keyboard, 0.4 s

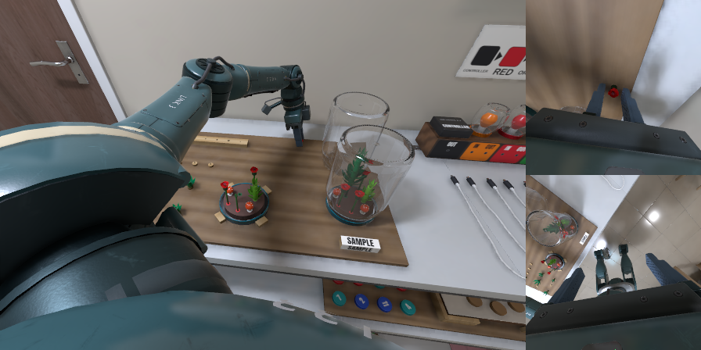R 334 22 116, 0 100 0, 68 0 -73, 110. L 124 445 629, 25 97 -6, 23 0 97, 29. Base. Head 47 44. Camera 1296, 0 70 72, 100 0 0

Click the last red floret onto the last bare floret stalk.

L> x8
